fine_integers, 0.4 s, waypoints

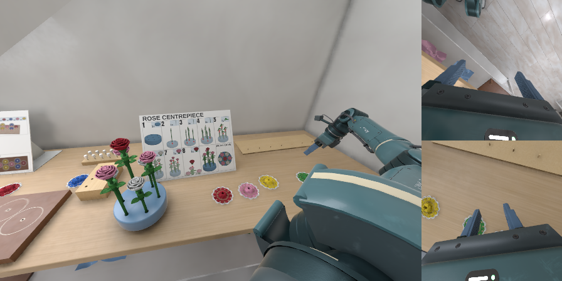R 187 -798 100, 42 -2 -91, -5 -100 0, 50. L 338 331 189, 0 0 -100, 0 100 0, 110. Base. Head -43 30. Camera 96 -62 478, 64 -59 -50, -68 -73 0
18739,-79773,9957,30551,-714,6762,4999,33812,33117,18887,15,-31415,9,11000,0,0,0,-7464,5195

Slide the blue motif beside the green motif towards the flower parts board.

6732,-79153,5650,30406,-3341,5345,4999,33797,33129,18870,14,-31418,10,11000,16,12,3,-7449,5196
